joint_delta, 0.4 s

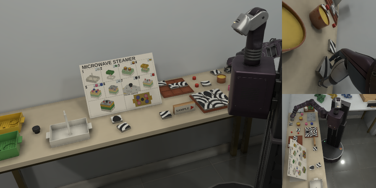R joints 95 124 -117 71 139 -39 -104, 143 -685 14, 10 -41 -91, 97 23 0, 42, tips 13 2 105, 12 76 105, 5 37 62, -8 34 56, -18 33 50. Torso joints 617. Base. Camera 99 1070 853, 33 -80 -50, -94 -33 -8

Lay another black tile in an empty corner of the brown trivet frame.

R503499496499500501499492t500504500i500492500m500500500r500500500l500500500 B500500500
